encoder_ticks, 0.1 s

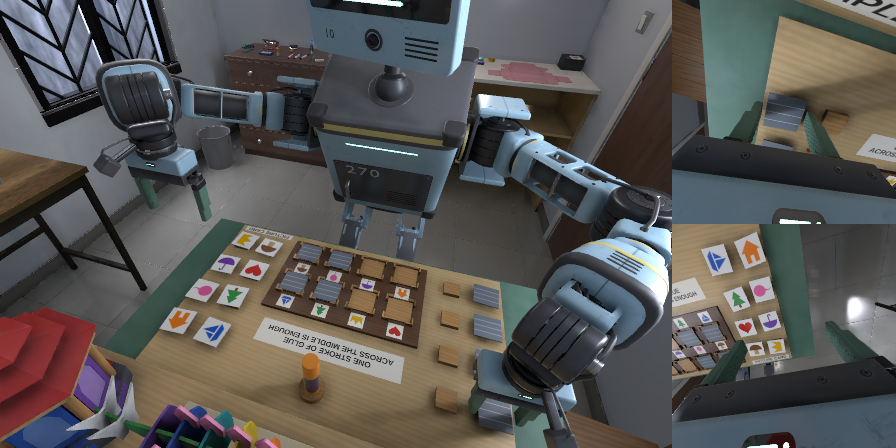R joints 143 58 -90 101 -74 106 -135, 486 -331 1047, 0 0 -100, 0 -100 0, 110. L joints 124 41 -94 78 93 -89 38, 606 290 887, 0 0 -100, 3 -100 0, 58. Torso joints 356. Base. Camera 880 101 1434, -74 -22 -64, -30 95 2
3672,2711,1026,3201,1201,3254,515,110,3462,2518,973,2938,3106,1039,2486,58,356,0,0,2048

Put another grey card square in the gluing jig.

3672,2711,1026,3201,1201,3254,515,110,3461,2522,974,2945,3104,1044,2488,47,356,0,0,2048
